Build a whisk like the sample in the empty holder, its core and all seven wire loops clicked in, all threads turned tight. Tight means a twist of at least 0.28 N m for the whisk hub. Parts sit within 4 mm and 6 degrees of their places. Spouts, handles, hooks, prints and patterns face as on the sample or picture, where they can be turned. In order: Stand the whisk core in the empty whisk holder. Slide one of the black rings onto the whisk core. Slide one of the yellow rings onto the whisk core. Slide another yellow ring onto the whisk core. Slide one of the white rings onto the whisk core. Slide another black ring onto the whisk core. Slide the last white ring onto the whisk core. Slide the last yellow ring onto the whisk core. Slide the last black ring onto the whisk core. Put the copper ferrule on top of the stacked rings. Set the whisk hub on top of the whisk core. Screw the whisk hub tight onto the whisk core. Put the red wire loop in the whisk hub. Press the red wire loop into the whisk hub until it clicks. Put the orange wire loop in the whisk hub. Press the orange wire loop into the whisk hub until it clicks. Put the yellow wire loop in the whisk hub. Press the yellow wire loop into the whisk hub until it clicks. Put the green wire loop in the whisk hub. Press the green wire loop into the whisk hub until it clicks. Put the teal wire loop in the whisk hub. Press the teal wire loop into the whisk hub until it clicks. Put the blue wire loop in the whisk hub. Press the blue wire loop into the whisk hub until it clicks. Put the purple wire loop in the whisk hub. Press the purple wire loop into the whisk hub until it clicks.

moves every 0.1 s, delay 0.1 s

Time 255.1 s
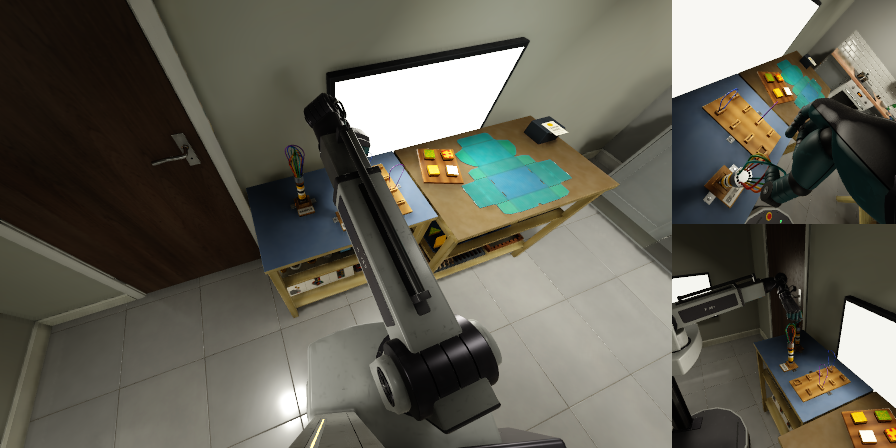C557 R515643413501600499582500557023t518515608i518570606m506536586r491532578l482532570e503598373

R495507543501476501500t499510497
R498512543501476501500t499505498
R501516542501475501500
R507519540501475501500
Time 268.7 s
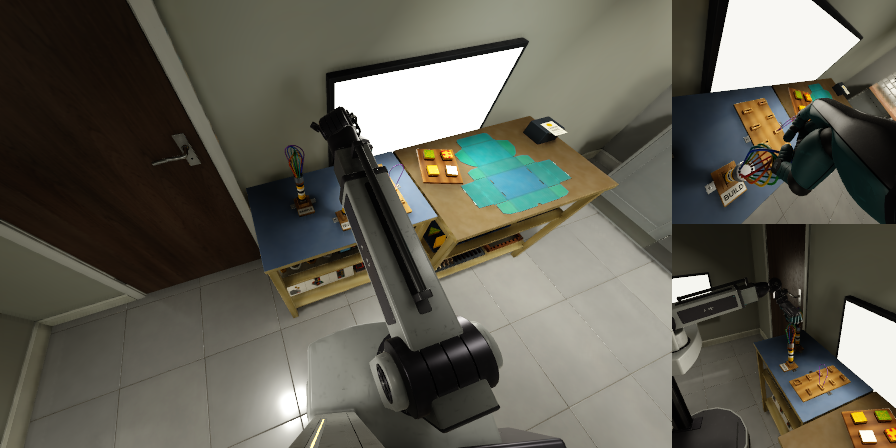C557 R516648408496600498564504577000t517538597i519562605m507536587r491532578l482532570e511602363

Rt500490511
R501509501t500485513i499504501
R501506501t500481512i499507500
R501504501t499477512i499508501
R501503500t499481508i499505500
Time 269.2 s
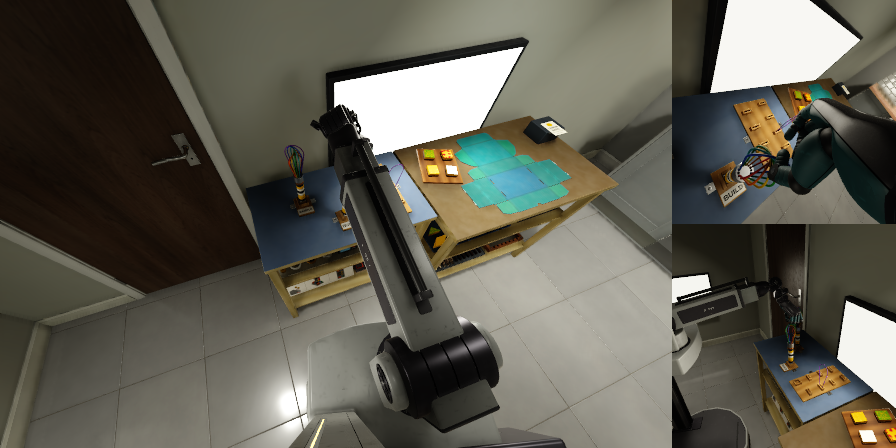C556 R513646411496600498564504576008t517529603i518568605m507537587r491532578l482532570e508599366

R500502499t500483506
R498499498
R501494499500498499500t500484503
R505487502500496499500
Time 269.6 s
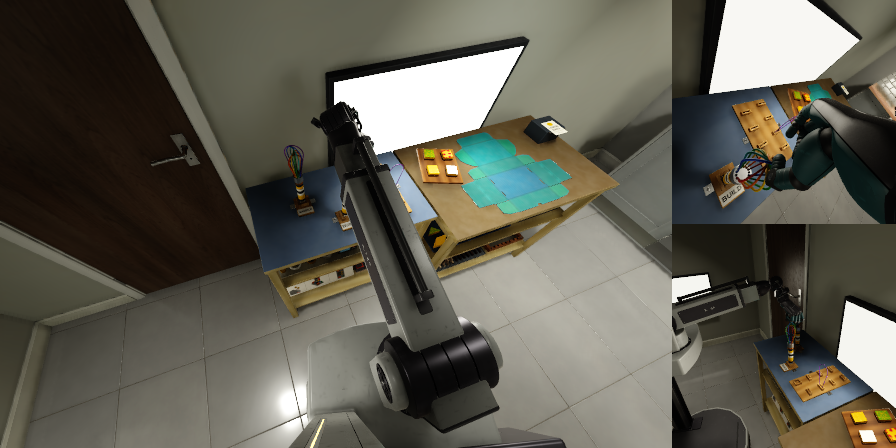C557 R513644410497600497563504577020t518518608i517570605m507537587r491532578l482532570e508598365

R517487510500492498500t499499499
R530493519500485497500t499510496
R539501524500481497500t500511496
R542508525500479497500t500508497
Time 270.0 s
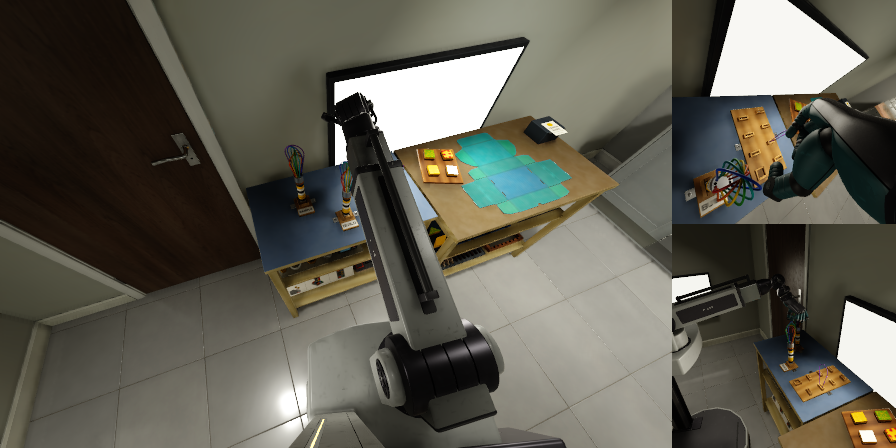C557 R527641419502600496543503590016t517523605i517570605m507537587r491532578l482532570e520595369

R542515525500479497500
R541521524500480497500
R540526524501481497500
R538531523501481497500
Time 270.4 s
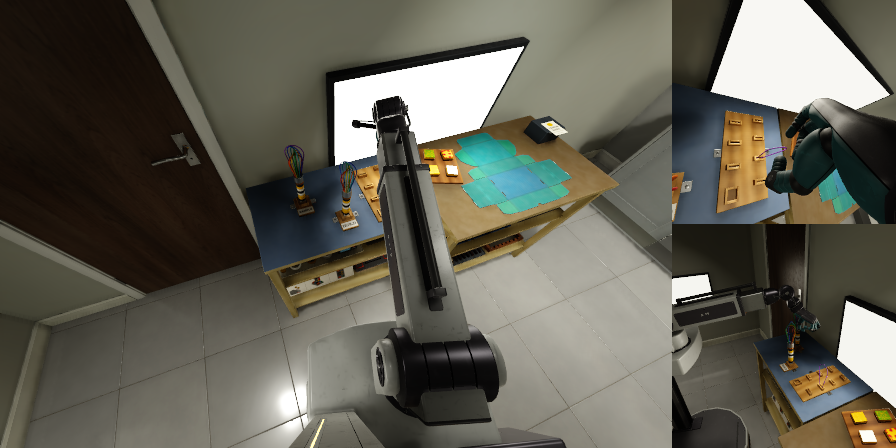C557 R542649428507600497518502598013t517525604i517570605m507537587r491532578l482532570e539602377

R536535521501482497500
R535537520501483497500
R533539519502484497500
R529539517502486498500
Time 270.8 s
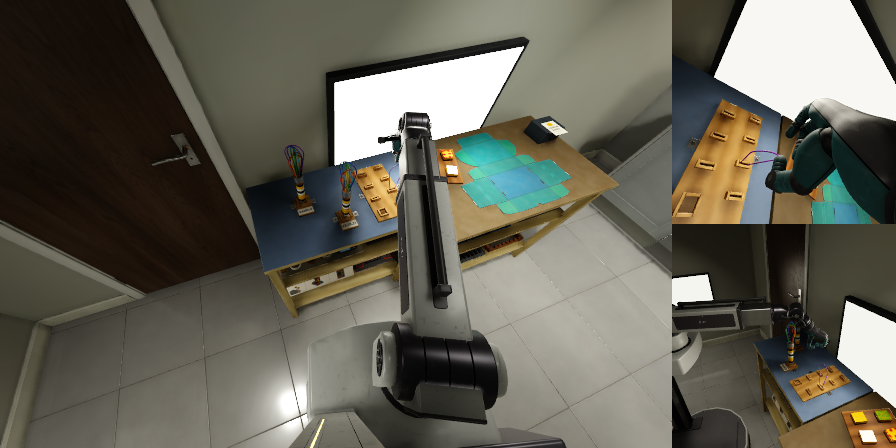C557 R559667437512599501489501599013t517525604i517570605m507537587r491532578l482532570e555616384

R522535513501489498500
R514527508501493499500
R507517504
R502508501500499500500
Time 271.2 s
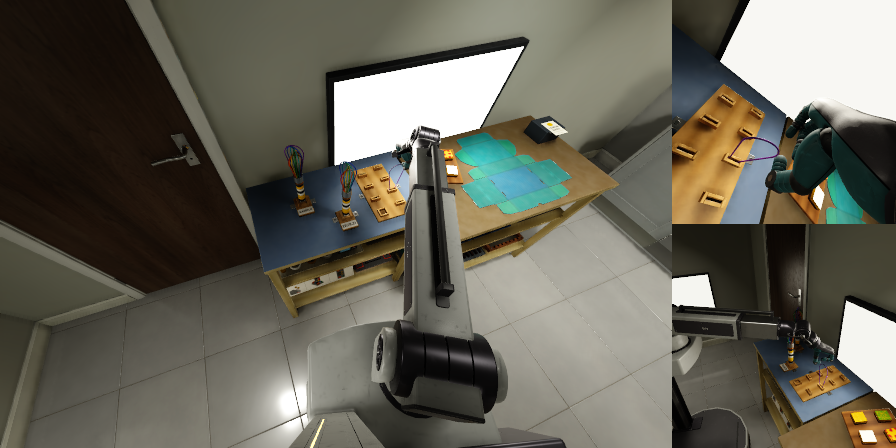C557 R564677440513599503480500598013t517525604i517570605m507537587r491532578l482532570e563626388

hold
hold
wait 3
R499500500
hold
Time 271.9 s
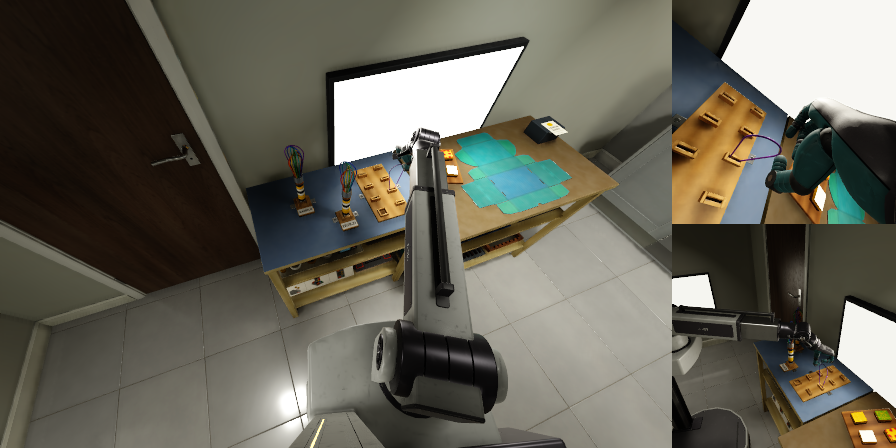C557 R564677440513599503480500598013t517525604i517570605m507537587r491532578l482532570e563626388

hold
R500500501
hold
R500501502t500499500i500498500
R498506506t501503500i501495500
R496511510
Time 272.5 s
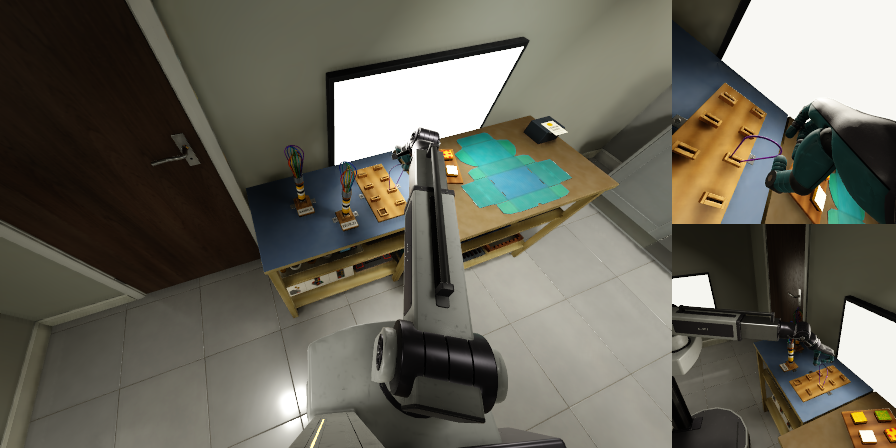C557 R564678441513599503480500598013t517525604i517569605m507537587r491532578l482532570e563627389

R497513508t500504500i500495499
R499512503t500503500i501495499
R500510501t500503500i501495499
R500507500t500503500i501495499
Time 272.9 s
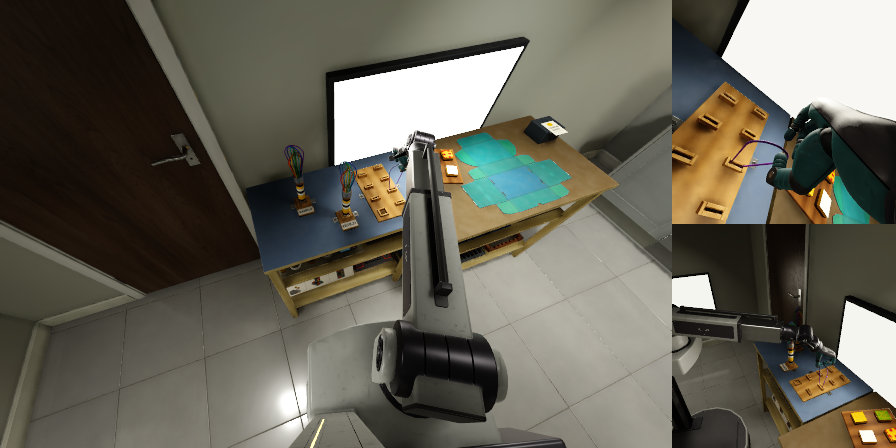C557 R563683443513599503479500598005t518529604i518562604m507537587r491532578l482532570e562631391

R501503499t500503500i500495499
R502501497t500503500i500496499
R502500497t500504500i501496499
R501500497t500504500i501496499
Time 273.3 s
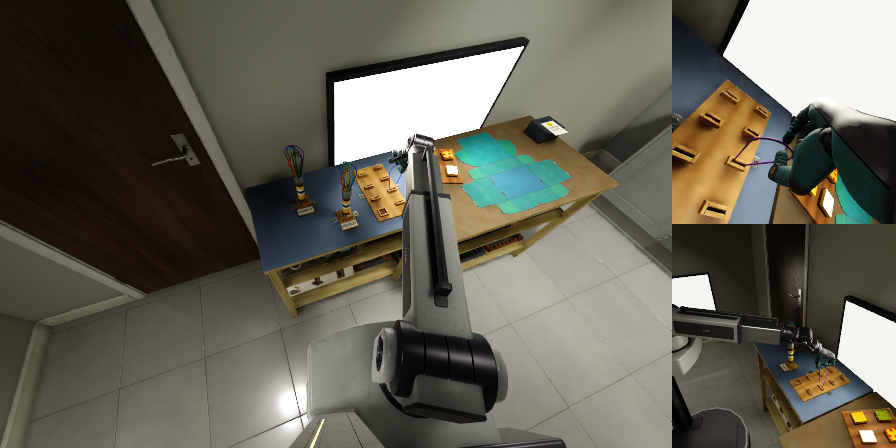C557 R563684442513599503480500598000t518533604i519557603m507537587r491532578l482532570e562632390

R501500498t500504499i501496499
Rt500504500i500498500
Rt500504500
Rt500500499i500499499m500499499
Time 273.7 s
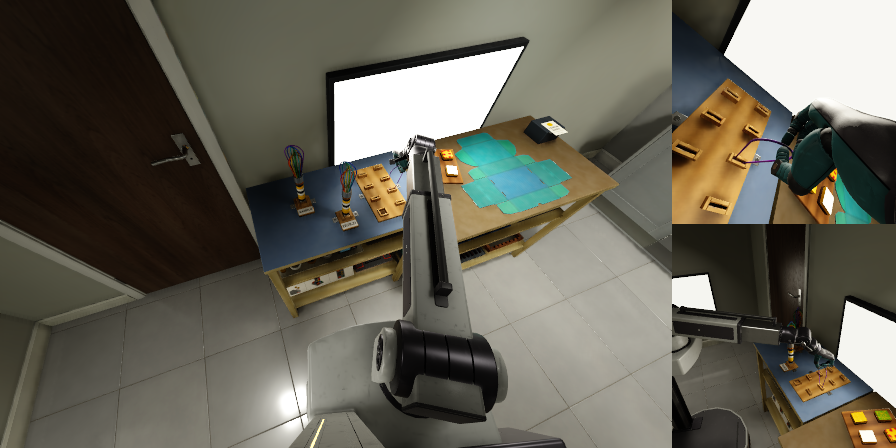C557 R563684441513599503480500598000t517538605i520553603m507537587r491532578l482532570e562632389

Rt500500498i500497498m500498496r501499496l501500498
Rt501501498l501499496
Rm500498496r500499496
Rt500502499m500499496r500499496l501499497
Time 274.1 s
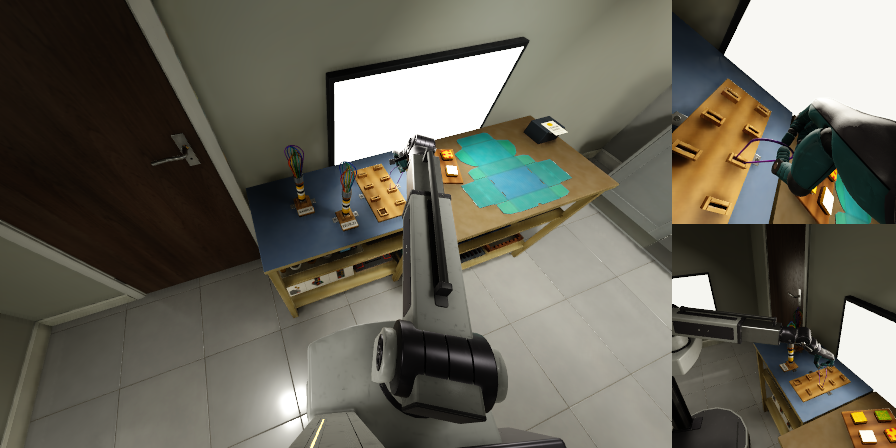C557 R563684442513599503479500598000t518538603i520552602m507534582r492531575l482531566e562632389

R500499501r500499496l501500498
R500493501m500500497r500499496
R500486500500500499500
R500481500
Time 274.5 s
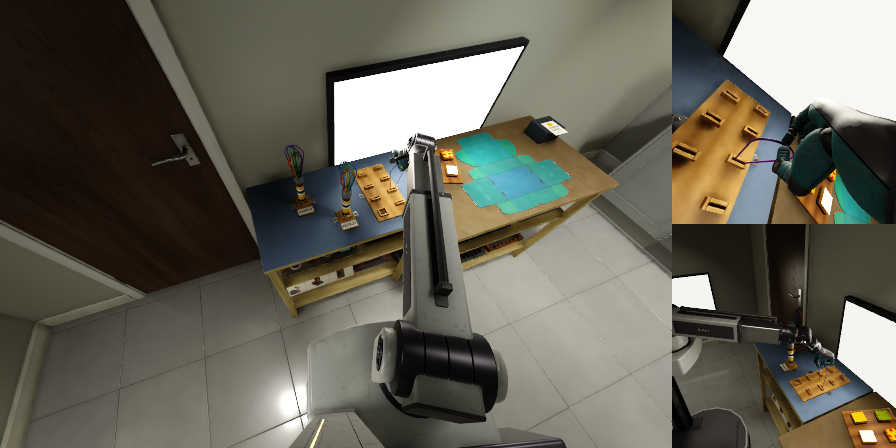C557 R563680441514599503479500598000t518539603i520552602m507534579r492530572l483531564e562629389

R499477499500501500500
R494468497
R489457494500502500500
R486449491500502500500
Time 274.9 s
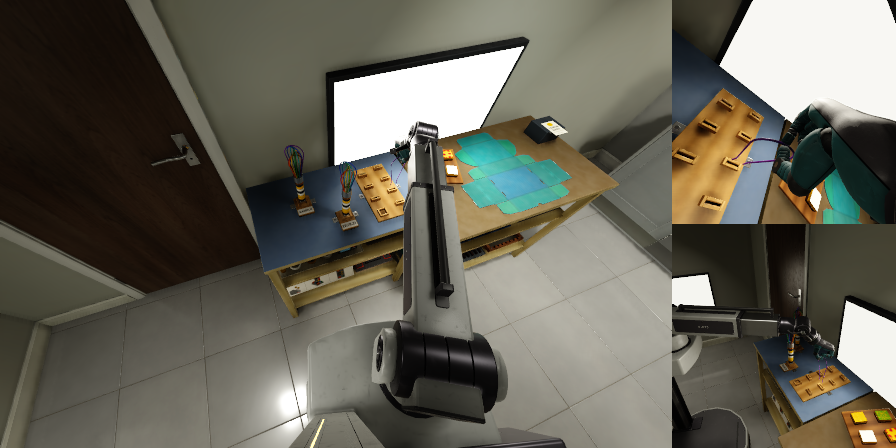C557 R560664439514599503482500598000t518539603i520552602m507534579r492530572l483531564e559617387

R483446490500502500500
R480445489500503500500
R480446488500503500500
R479446487499503500500
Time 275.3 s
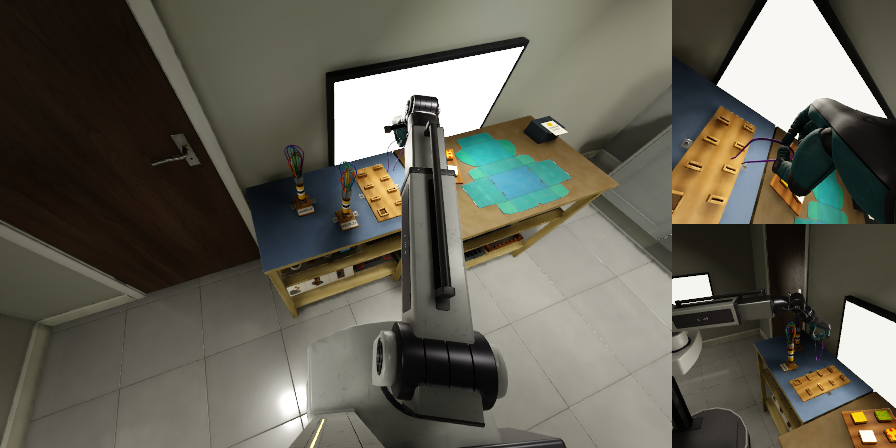C557 R552643435514599503485499599000t518539603i520552602m507534579r492530572l483531564e551597382

R478447487499503500500
R476448486500503500500
R475448485500504501500
R473451484499505501500
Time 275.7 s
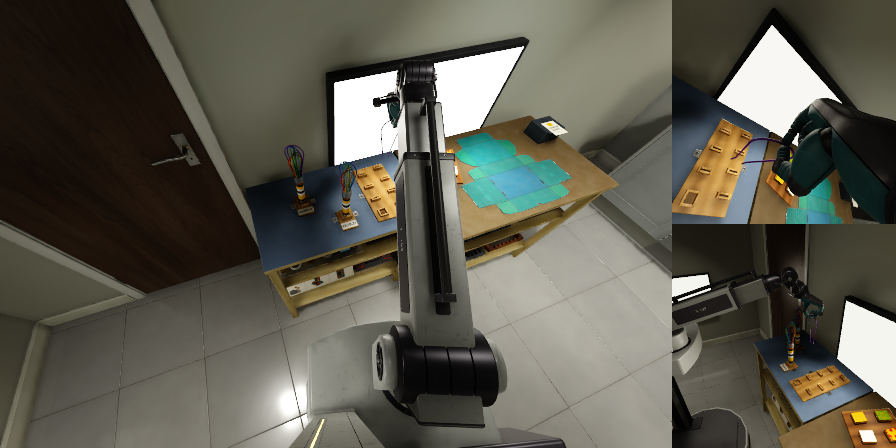C557 R540616427514599502492499600000t518539603i520552602m507534579r492530572l483531564e541578376

R469454482499505500500
R463462478499505500500
R458472474499506500500
R456486472500507500500
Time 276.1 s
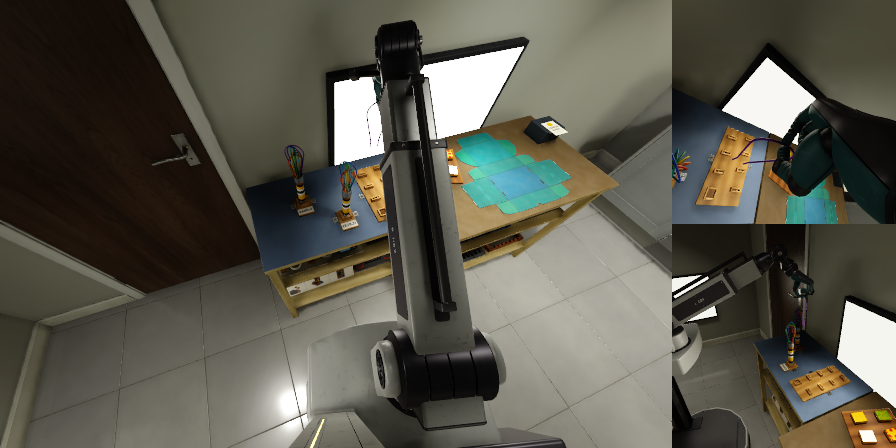C557 R524601416514599500501499600000t518539603i520552602m507534579r492530572l483531564e526564368

R457498473500507500500
R466507480499505500500
R479511488499503500500
R491508495499502501500
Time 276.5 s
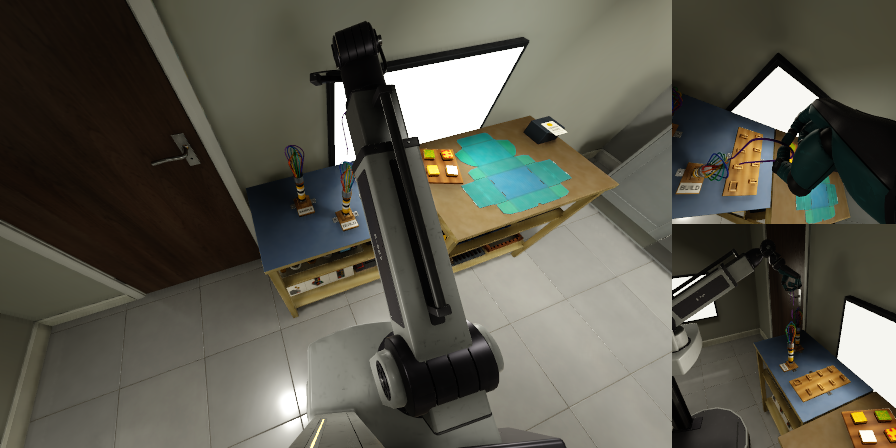C557 R511604408515599499508499600000t518539603i520552602m507534579r492530572l483531564e512565360

hold
hold
hold
hold
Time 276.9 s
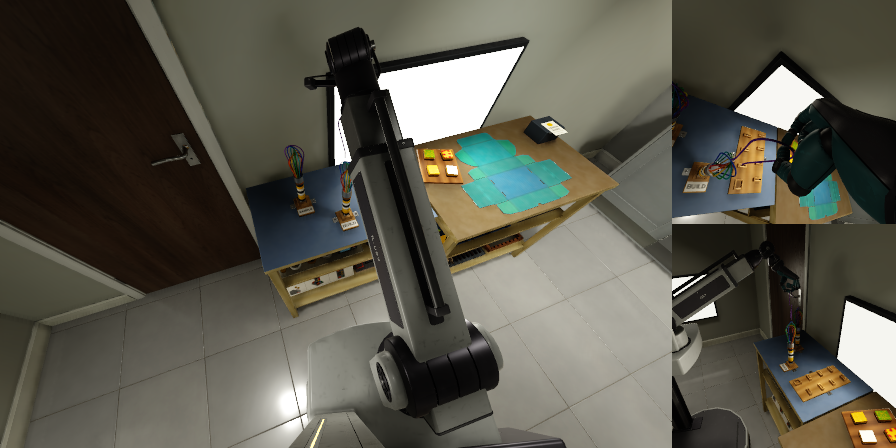C557 R510604407514599499509500600000t518539603i520552602m507534579r492530572l483531564e512566359

hold
hold
R502501502
hold
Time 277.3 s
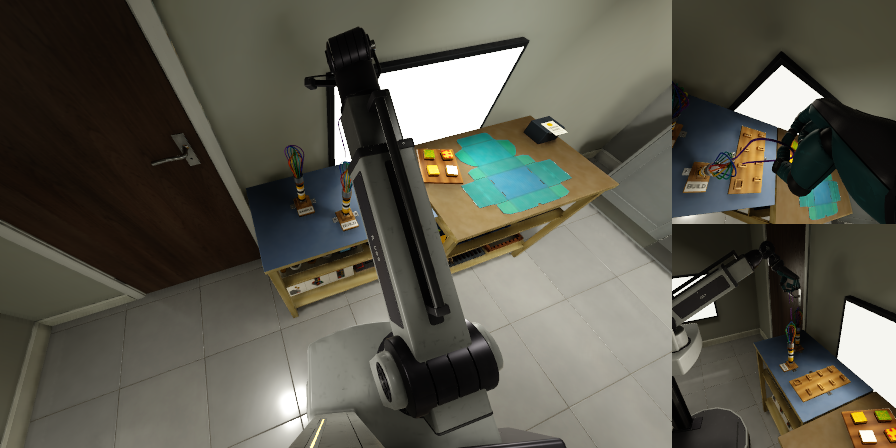C557 R511604408514599499509500600000t518539603i520552602m507534579r492530572l483531564e512566360

R501500501
hold
R501501501
R502505501500502501500t499500500i501497498r500500498
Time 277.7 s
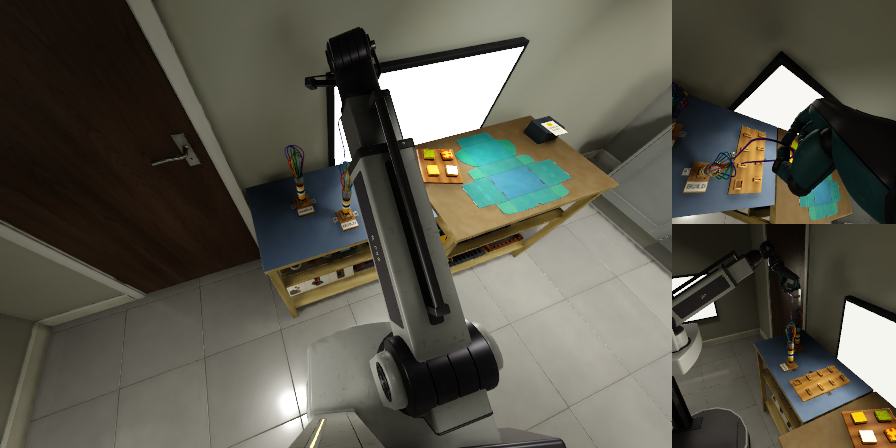C557 R511605408514599499509500600000t518539603i520552602m507534579r492530572l483531564e512566360

R502511501499504502500
R502518501499506502500
R502525501500508501500
R501531501500509500500
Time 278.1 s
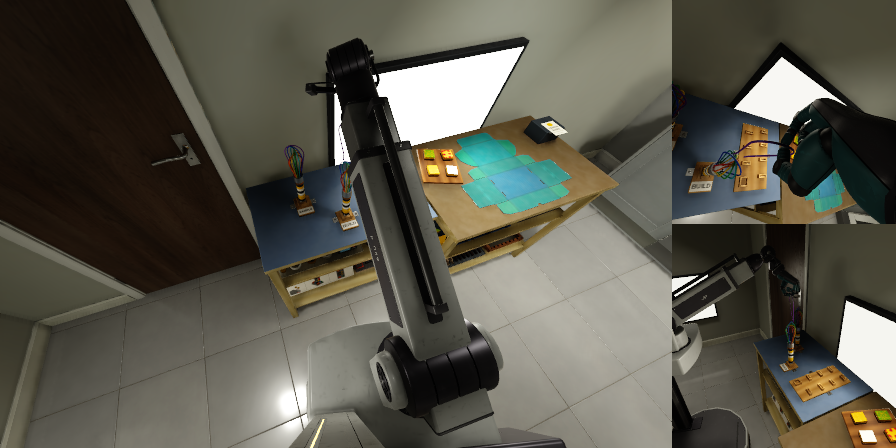C557 R511614408511599497519501598000t517538604i521552602m507534579r492530571l483531564e511572360

R500533500500507500500
R501534500500504500500t501501499i500498499
R501535501500501500500
R501536501500499500500
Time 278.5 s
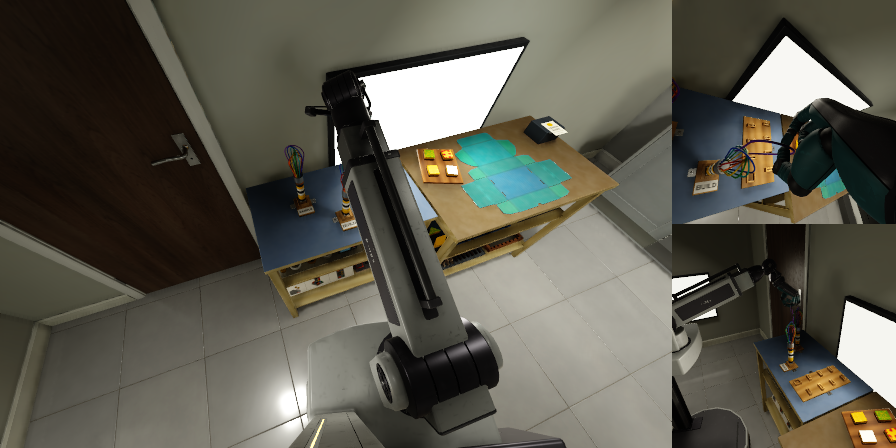C557 R511629408512599496524501597000t517538604i520552602m507534579r492530571l483531564e510585360

R501534501500498500500
R501529501
R501522500
R501512500
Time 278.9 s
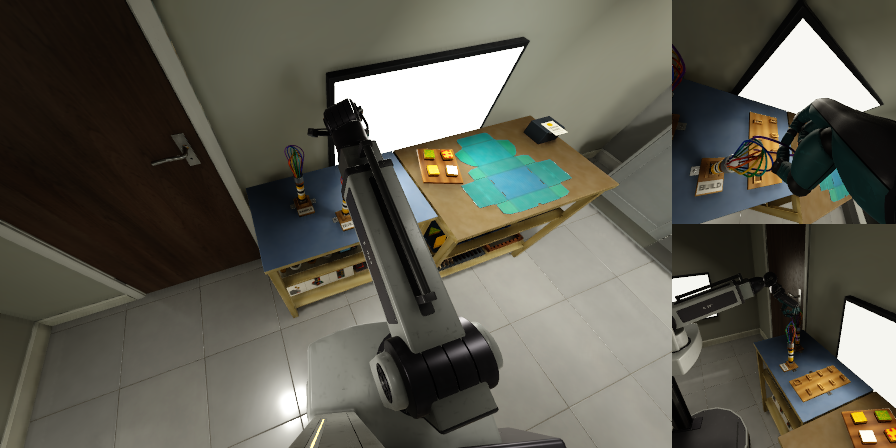C557 R511640408512599497523501597000t518538604i520552602m507534579r492530571l483531564e510596359

R501504501
hold
hold
R501496501
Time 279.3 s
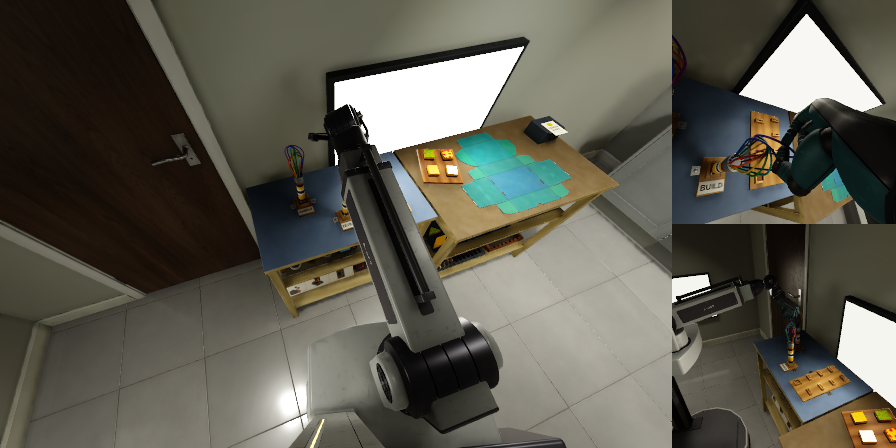C557 R511641408512599497523501597000t518538604i520552602m507534579r492530571l483531564e510596359

R501493501
R502491502
R502490502
R502491502
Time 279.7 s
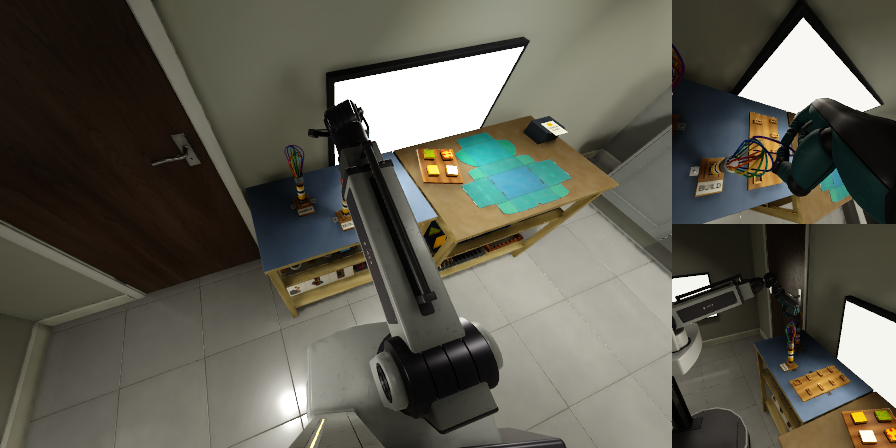C557 R511637408512599497523501597000t518538604i520552602m507534579r492530571l483531564e511593359

R501491503
R502488503
R502485503500499500500
R502484504
